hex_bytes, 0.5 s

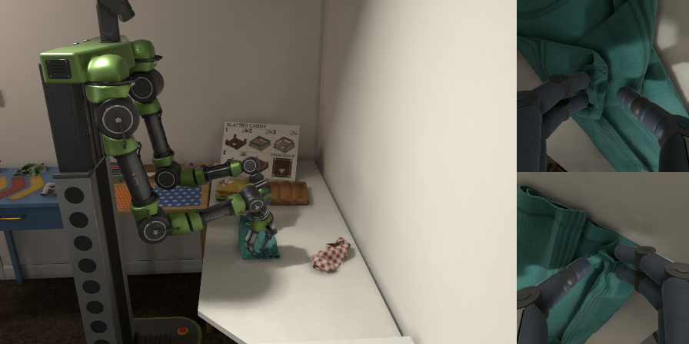R -9 884 1382, -17 99 -1, -76 -14 -64, 23, tips 0 -21 146, 12 20 147, -12 20 146. L -11 872 1588, -16 99 -1, 84 14 -52, 27, tips 0 23 145, 12 -21 146, -12 -21 146. Base. Camera 914, 0 38 92, 100 0 0

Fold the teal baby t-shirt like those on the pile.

82D7917E09A190A7F9C1C8007EF8028008138008008228028478C37F76568F77E9B9B8008188028007E88008007E4800800800800
